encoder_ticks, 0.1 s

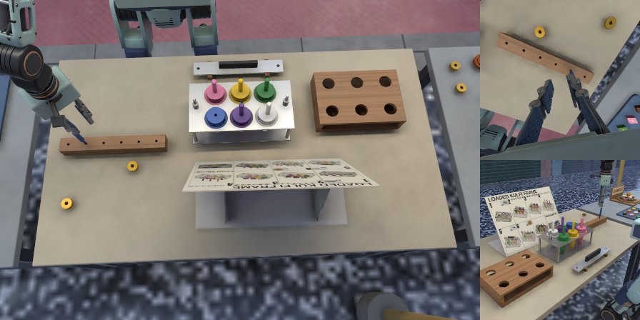R joints 27 29 6 109 -4 43 -58, 457 -177 163, -1 0 -100, 62 -78 -1, 31. Torso joints 405. Base. Camera 866 207 1022, -32 2 -95, 5 100 1
2359,2377,2114,3286,2003,2536,1392,31,405,0,0,2048

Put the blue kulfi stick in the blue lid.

2380,2403,2108,3252,2000,2537,1371,31,405,0,0,2048
